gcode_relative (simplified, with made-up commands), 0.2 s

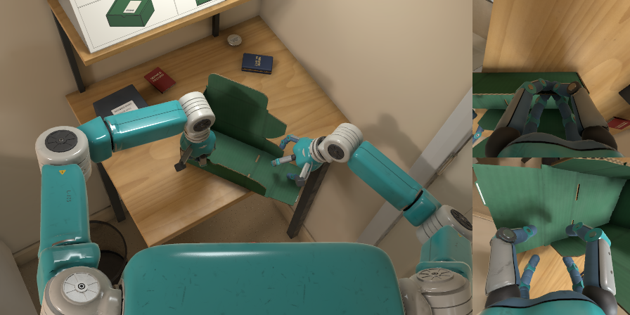R 491 -129 899, 26 45 -85, 89 23 39, 62, tips 0 -38 123, 38 0 123, 0 38 123, -38 0 123. L 491 98 918, 6 -4 -100, -30 95 -5, 0, tips 0 6 122, 7 0 122, 0 -8 122, -7 0 122. Base. Camera -149 93 2031, 50 -7 -87, -3 -100 6

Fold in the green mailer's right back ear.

T1 G91 G1 X-17.6 Y14.3 Z0.0 A-5.2 B-1.5 C-0.5 S62.5
T2 G91 G1 X0.0 Y0.0 Z0.0 A0.0 B0.0 C0.0 S0.0
